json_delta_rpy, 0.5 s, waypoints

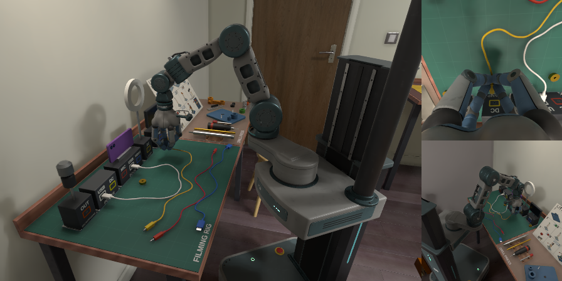R 420 -336 868, 0 -1 -100, 99 16 0, 7, tips 0 -9 155, 11 0 155, 0 17 157, -16 0 158. Base. Camera 551 588 1361, -29 -84 -46, -95 32 0

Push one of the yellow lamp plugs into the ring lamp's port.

{"arm": {"position": {"x": 4.0, "y": 0.2, "z": -5.8}, "rotation": {"roll": 0.1, "pitch": 0.0, "yaw": 2.4}, "grip": 0.00, "thumb": {"thumb_x": 0.0, "thumb_y": 3.7, "thumb_z": -1.8}, "index": {"index_x": -7.9, "index_y": 0.0, "index_z": -4.6}, "middle": {"middle_x": 0.0, "middle_y": -12.4, "middle_z": -6.1}, "ring": {"ring_x": 13.9, "ring_y": 0.0, "ring_z": -6.7}}}
